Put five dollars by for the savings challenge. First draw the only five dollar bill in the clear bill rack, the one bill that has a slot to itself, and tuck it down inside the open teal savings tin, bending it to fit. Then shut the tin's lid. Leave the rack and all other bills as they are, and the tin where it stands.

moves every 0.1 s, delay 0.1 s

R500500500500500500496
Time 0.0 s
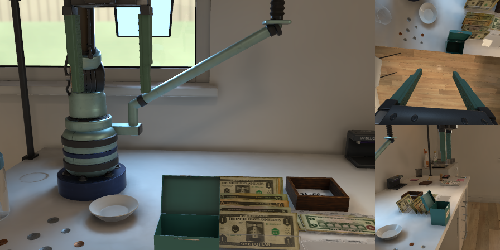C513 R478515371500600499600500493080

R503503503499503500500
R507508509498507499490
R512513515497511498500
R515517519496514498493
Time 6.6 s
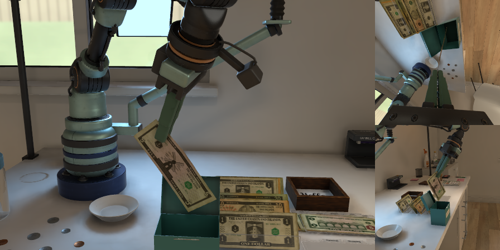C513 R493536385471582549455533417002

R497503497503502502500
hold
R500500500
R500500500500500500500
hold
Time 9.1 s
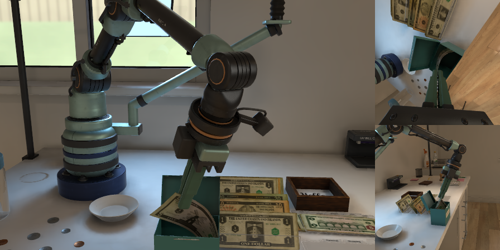C513 R502563384476591534530540414002

R504503499500484492500
R503503499500483492500
R503503500500483492500
R503503500499484493500
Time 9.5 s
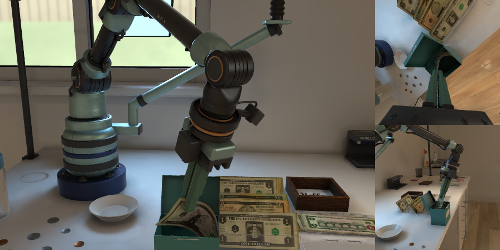C513 R504564384480594529555535424002

R499507501499486493500
R494513503499489494500
R490517505499492496500
R490517504501494498500
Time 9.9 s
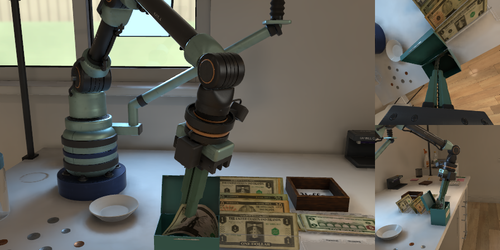C513 R503568385483596524572528436002

R492516503503495500500
R494514503504497501500
R495512502504497501500
R494512501505497501500
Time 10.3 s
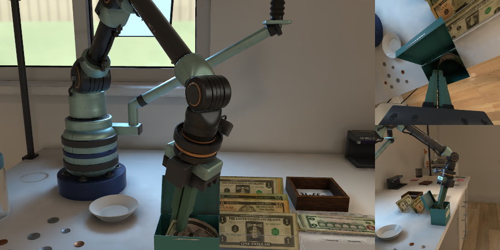C513 R499575386482595527576531442002

R495512501505497501500
R496511501504497501500
R497508501503498501500
R498504501
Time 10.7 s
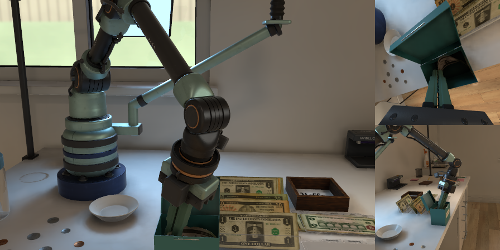C513 R497580386479592532578536448002

hold
hold
R500500500500500500511
hold
hold
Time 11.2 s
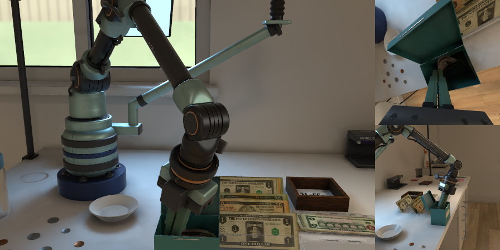C513 R497580386479592533578536448002

hold
R501498500
R502493497
R504487495
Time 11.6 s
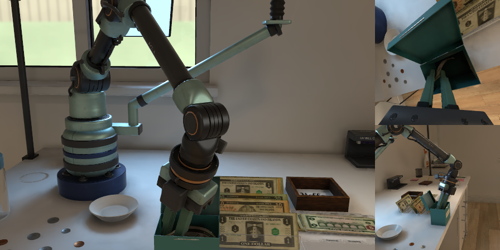C513 R497580386479592533578536448013

R504483495498502500500
R504481496495504499500
R504482497493507499500
R504484499491508498500
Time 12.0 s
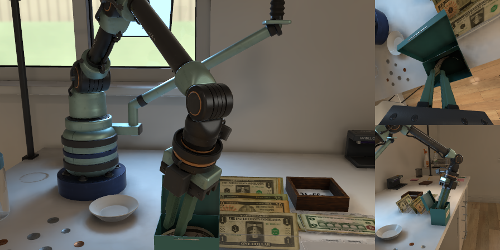C513 R499572384481594529576533443013

R504484500491509497500
R504482501491509497500
R504476505491508497500
R504471509491506496500
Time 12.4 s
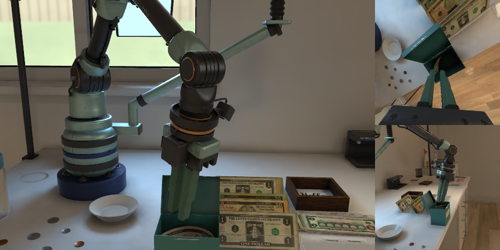C513 R501564385488598517568521430013

R503473509493504496500
R502480507496503498500
R501490504498502499500
hold
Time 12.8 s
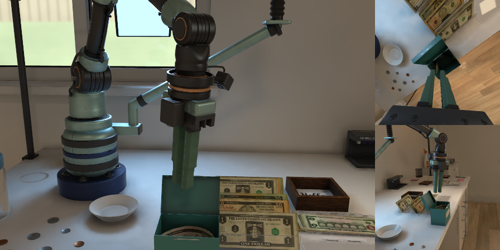C513 R502554388494599509565511424013

hold
hold
R502497512498500499500
R505495526497500498500
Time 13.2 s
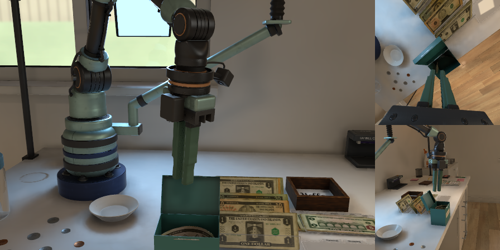C513 R502553390495600507564509424013

R507496536496500498500
R508499540496500497500
R507505538496500497500
R505513532497500498500
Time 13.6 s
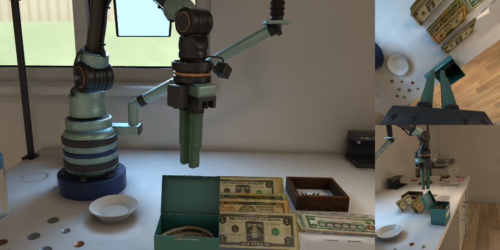C513 R506553407499600501565501424013

R503520516
R501523500500500500500
R498513487
R498500480
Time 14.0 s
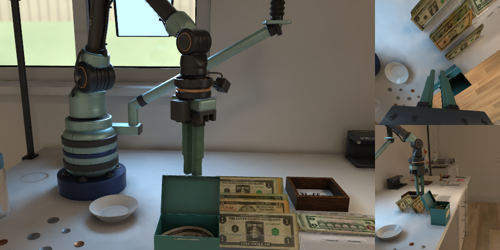C513 R506561408500600500564500424013

R498494476
R498495474
R497499473
R498503472
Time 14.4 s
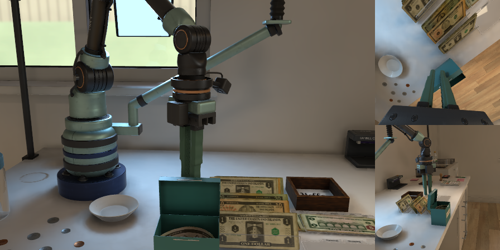C513 R505559397500600500565500424013

R498508473
R498513475
R498516480
R498518485
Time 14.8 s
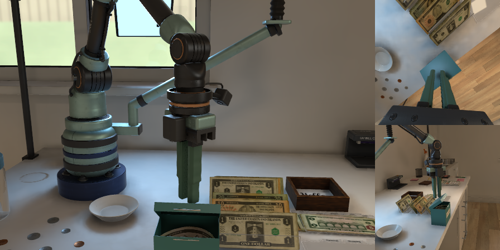C513 R504565387500600500565501424013

R499517490
R500513494
R500507497
hold
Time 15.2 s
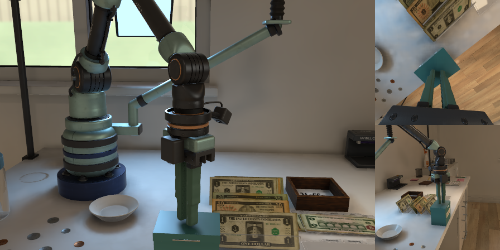C513 R504570383500600500565500424013

R500501500
hold
R500497500500500500518
R500485500
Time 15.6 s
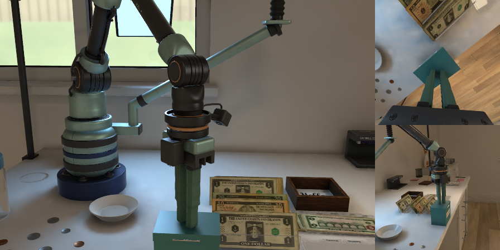C513 R504570383500600500565500424013

R501471501500500500540
R501458503500500500540
R501453505500500500534
R500459505
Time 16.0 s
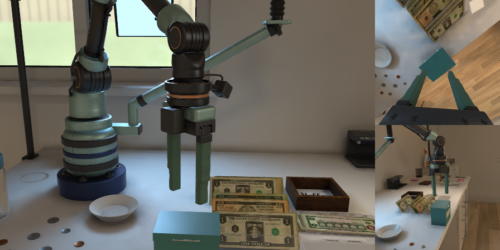C513 R504553385500600500565500424080

R500470504
R500484502
R500496501
hold
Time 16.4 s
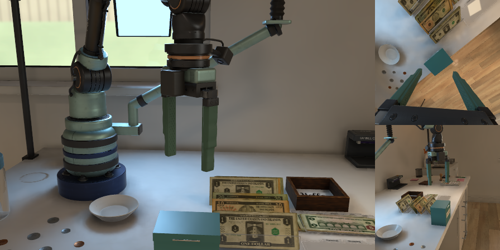C513 R504545386500600500565500424080

hold
R500500500
hold
hold
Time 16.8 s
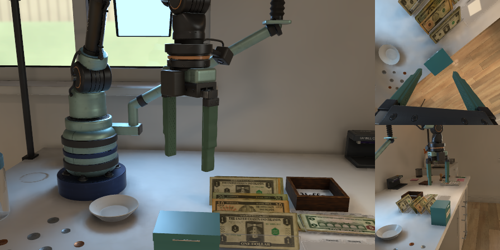C513 R504545386500600500565500424080

hold
hold
hold
hold
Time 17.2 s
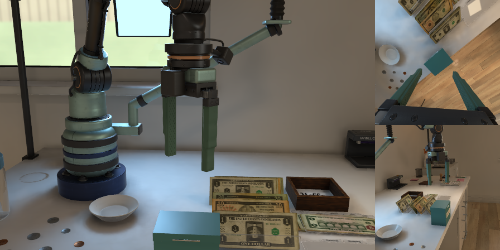C513 R504545386500600500565500424080

done
